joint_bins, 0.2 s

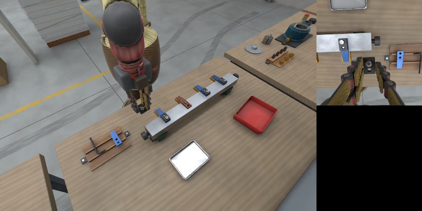R joints 45 17 26 80 1 57 -27, 473 -435 1082, 0 1 -100, -31 -95 -1, 25. Torso joints 274. Base. Camera 720 -649 1501, -37 48 -80, 81 59 -3

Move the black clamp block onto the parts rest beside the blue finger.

143 140 129 120 128 123 113 32 128 128 128 128
